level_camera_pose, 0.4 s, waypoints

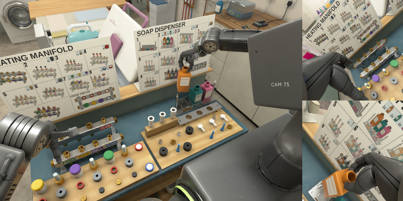R 165 513 753, 0 100 0, -64 0 77, 23, tips 12 20 104, 20 56 105, 5 56 106, -8 35 47, -18 35 43. L -259 462 298, 0 100 0, 45 0 -89, 81, tips 13 10 103, 18 -89 104, 3 -90 105, -11 -90 102, -24 -88 86. Base. Camera 794, 1 69 72, 100 -1 0
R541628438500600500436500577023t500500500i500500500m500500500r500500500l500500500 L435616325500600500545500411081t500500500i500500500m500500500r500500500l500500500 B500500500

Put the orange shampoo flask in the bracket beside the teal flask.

R548635442500600500420500560009t502523493i499490497m499489496r500499501
